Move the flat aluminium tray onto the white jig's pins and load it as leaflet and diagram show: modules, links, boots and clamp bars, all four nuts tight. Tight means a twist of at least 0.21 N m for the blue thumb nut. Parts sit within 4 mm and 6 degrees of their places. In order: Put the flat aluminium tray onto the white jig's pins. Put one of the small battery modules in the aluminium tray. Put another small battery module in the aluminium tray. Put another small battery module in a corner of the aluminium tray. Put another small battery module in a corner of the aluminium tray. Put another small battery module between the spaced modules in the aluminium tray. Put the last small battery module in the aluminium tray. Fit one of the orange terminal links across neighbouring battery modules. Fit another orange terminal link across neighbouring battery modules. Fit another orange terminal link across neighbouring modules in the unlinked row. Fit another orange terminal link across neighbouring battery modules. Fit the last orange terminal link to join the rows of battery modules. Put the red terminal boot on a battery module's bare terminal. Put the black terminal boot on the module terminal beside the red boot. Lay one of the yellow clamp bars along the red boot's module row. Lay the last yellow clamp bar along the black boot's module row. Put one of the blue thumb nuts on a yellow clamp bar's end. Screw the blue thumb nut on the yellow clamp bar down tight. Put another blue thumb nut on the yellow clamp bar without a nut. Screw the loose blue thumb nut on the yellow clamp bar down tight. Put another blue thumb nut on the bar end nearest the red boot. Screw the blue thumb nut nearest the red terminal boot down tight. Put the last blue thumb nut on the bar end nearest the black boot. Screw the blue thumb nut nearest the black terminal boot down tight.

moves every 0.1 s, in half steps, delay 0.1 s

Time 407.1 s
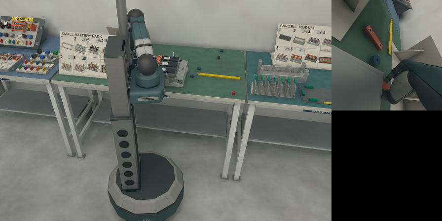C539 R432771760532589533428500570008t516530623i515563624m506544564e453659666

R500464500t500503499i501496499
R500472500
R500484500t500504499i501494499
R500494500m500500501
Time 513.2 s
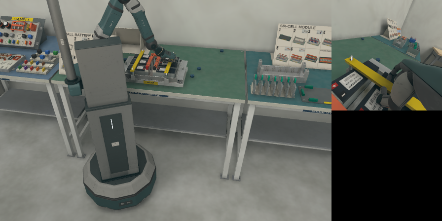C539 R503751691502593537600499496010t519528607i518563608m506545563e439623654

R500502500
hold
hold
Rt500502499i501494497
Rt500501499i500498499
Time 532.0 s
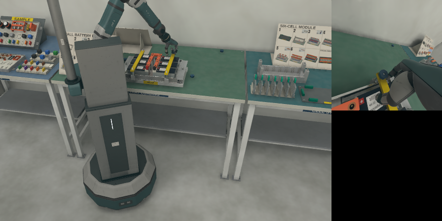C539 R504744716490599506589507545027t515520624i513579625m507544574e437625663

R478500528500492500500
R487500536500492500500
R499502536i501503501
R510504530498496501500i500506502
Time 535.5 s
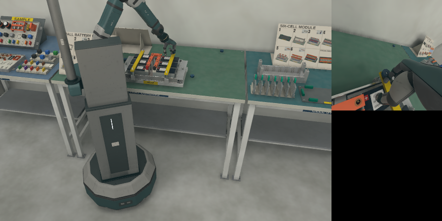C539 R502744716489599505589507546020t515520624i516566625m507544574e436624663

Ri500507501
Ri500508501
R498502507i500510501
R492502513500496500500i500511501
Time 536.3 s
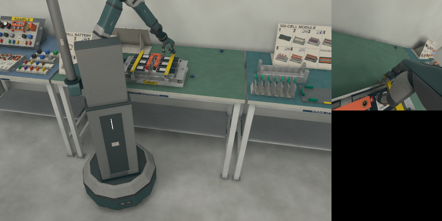C539 R499744721489599505587507549022t515520624i516570625m507544574e435624665

R516504524i499514501
R522502516i498513500
R524500509
R522500501500502500500i498502499
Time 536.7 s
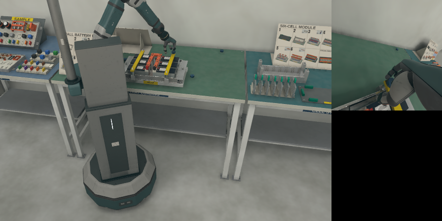C539 R502744724489599505586507550029t515520624i515583626m507544574e437626666

R518498498500504500500i500493500
Ri501491500
R504500499i501492500
hold
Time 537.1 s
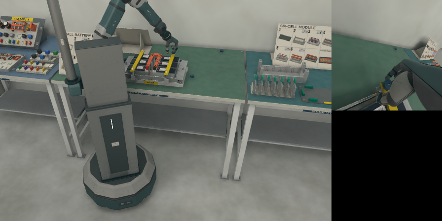C539 R505744724489599505587507549026t515520624i515577625m507544574e439627667

Ri500497500
R501500497i500497500
R506500492500502500500i500497500
R510500486500504500500i500496500
R508500480500504500500
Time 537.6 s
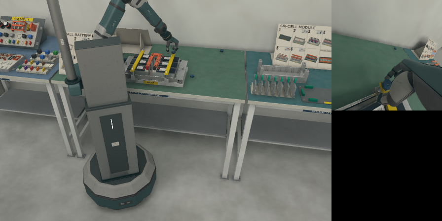C539 R507744723490599505588507547025t515520624i516576626m507544574e439627666

R503500478500504500500
R498500475500504500500i499495499
R492500475i499493499
R482500478499502503500
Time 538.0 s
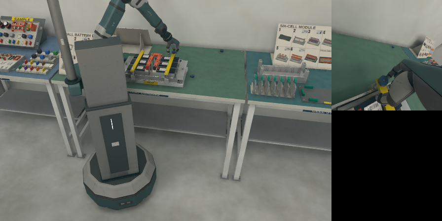C539 R507744719490599506589506545026t515520624i515579626m507544574e439626665

R477500482i501490499
R472502490498498501500
R472502497i503485498
R477502499i504481498
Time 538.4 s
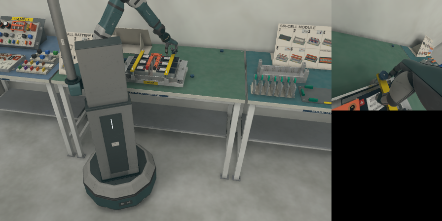C539 R504744716490599506589506545030t515520624i512586625m507544574e437624663

Ri504477498
R484502503498498501500i505474497
Ri505472497
Ri506470496
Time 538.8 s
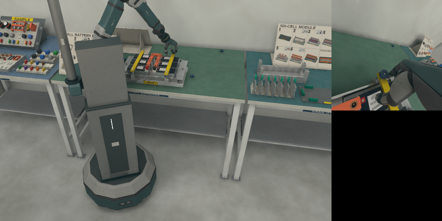C539 R504744716490599506589506545030t515520624i512585625m507544574e436624663

Ri506469495
Ri506469495
Ri506469494
R485502505i506468493
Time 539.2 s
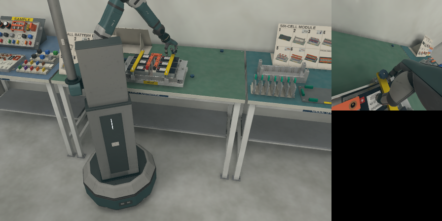C539 R504744716490599506589506545027t515520624i513580625m507544574e436624663

R499498504498500501500i506468493
R525492506i501495499
R529482505497496497500i497517505
R517470507493486492500i497522506
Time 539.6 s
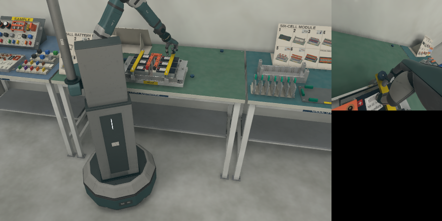C539 R507742717490599504589507546015t515520624i518556621m507544574e437625663

R506474511489474485500i497518504
R501488516485464482500
R501498521485460480500i499504500
R499498522484460478500
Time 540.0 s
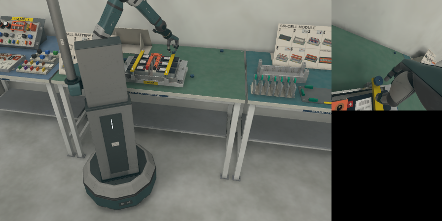C539 R508739719501600495578502563024t515520624i515573625m507544574e436624663

R498496520484460478500
R499498522484462478500
R498500520485466482500
R499498515489474485500
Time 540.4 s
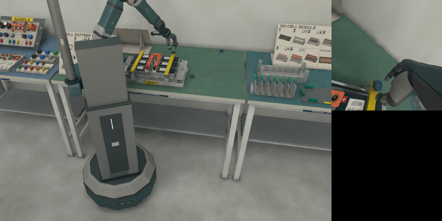C539 R509738723522596486554500584024t515520624i515574625m507544574e435625665

R498498507494484489500
hold
R499500503500500500500
hold
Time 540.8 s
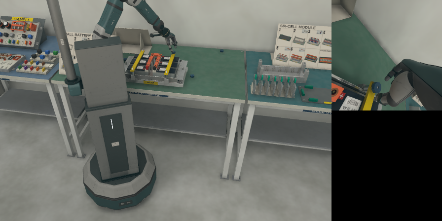C539 R509738724528595485547500588024t515520624i515575625m507544574e435625666

R500500500
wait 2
R498504501497490491500
R494508500494478481500
R491512499491474478500
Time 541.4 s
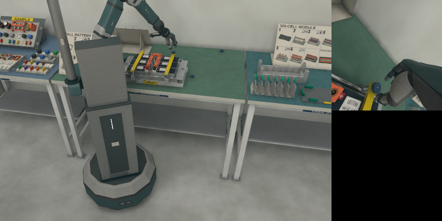C539 R509739724533593485543500590024t515520624i515575625m507544574e435625666

R493518498491476478500
R497526499495486485500
R500526500498494494500
R500518500
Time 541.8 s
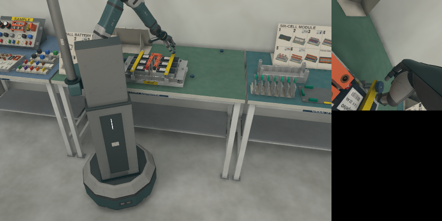C539 R508742724547587486530500595024t515520624i515575625m507544574e436626667

hold
hold
Rt500506500i500495500
Rt500512500i500489500
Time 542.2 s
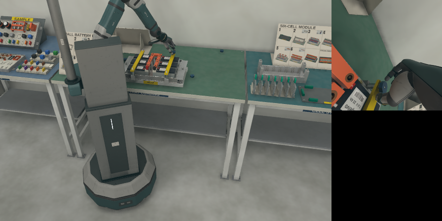C539 R508744724547587485530500596023t515521624i515574625m507544574e437627668

Rt500512500i500489500
Rt500501500i500498500
Rt501510497i502493497m500500498
R501500502t502521493i503481493m500500497
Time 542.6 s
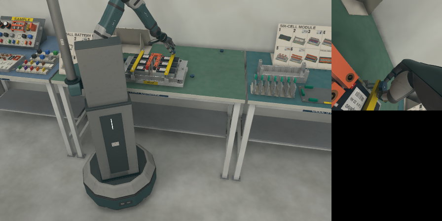C539 R508744724547587485530500596015t515525625i515567625m507544574e437627668

Rt503529489i504475490m500500497
Rm500500497
Rt503530489i504474490m500500497
Rm500500497
Rm500500497
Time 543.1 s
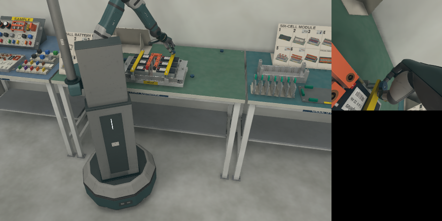C539 R508744724547587485530500595012t516527624i519564625m507544569e437627668

R501500502501502502500t502530488m500500497
R503500501505516515500
R505498503511530528500m500500497
R507498502515536531500
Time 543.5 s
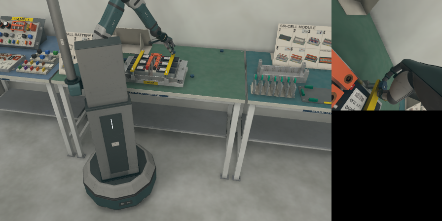C539 R508744724539591485538499593011t516528624i521564625m507544566e437627668

R507498502514538529500
R506498500515538527500t506530488m500501498
R508498499516538524500
R508498497518538522500t509530488
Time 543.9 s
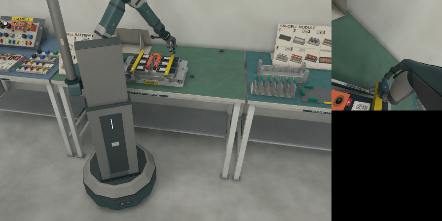C539 R508744724514598489562500579010t512528624i522562624m507544563e439628668

R508498497518536517500t511530488
R508498497511522509500
R506498498503508503500t513529488
hold
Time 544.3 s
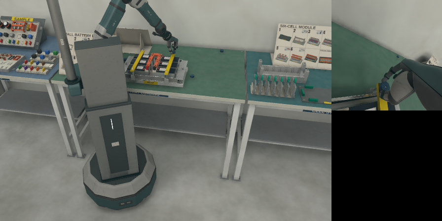C539 R508744724503600497576500565009t511529623i522562624m507545562e439628667

Rt515529488i498476489
R506498498502504499500
R507498496508514506500
R510498491514526510500i502478491
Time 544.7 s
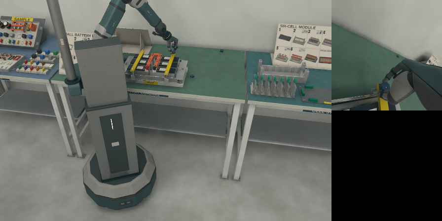C539 R508744725502600498577500563010t515529624i516563624m507545562e439628667

R509498489516530511500
R507498489518532511500t511529488i504479491
R508498485520532510500t497521492i504478491
R504498482518530509500t492510497i504478491
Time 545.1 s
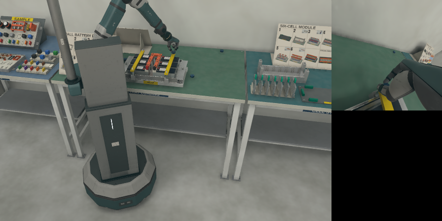C539 R509744725495599509588500548000t526546618i516560624m507545562e440628667

R499496484513518506500t492502501i503481492
R499498484505508503500i503482493
Rt492500501i500485494
Rt489499501i496488495
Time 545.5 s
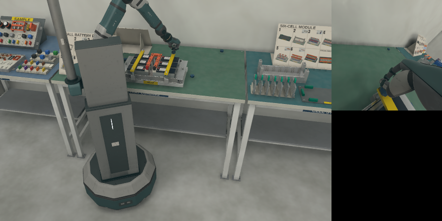C539 R510744725493598519594500535000t528551617i522556624m507545562e440628666

Rt492497502i498489495
Rt493491504i500495498m500500503
Rt491478506i499508501m500499504
Rt490471507i498516502m499499509
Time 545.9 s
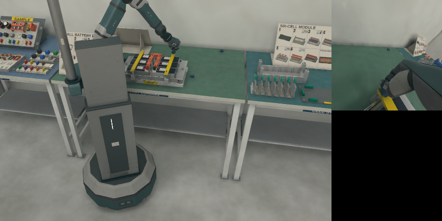C539 R509744725493598519593499536000t525551618i518557624m507545564e440628666

Rt489468507i497518502m499500506
Rt487465506i498512501m500501505
Rt486468503i500504500m500500502
Rt487478500m500500502
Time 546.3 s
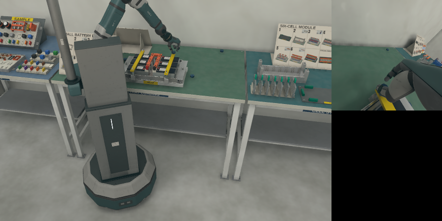C539 R509744723493598519594500535024t518520624i515575626m506544571e440627666

Rt498500500m500500502
Rt502509500m500500502
Rt504511501
Rt503506500
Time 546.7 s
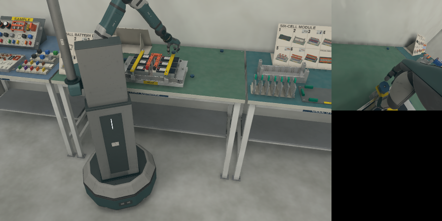C539 R509744723493598519594500535031t512513624i516575626m506544573e440627666

R500496500t501502500i499501500
R498480501
R500460500
R499448498
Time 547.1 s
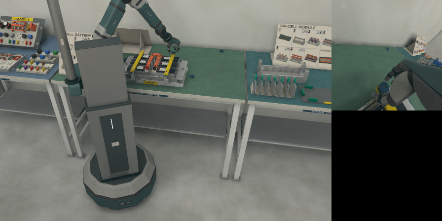C539 R509741724493598519594500535026t515519624i515575626m506544574e437625664

R500444500
R500452500
R500466500
R500484500
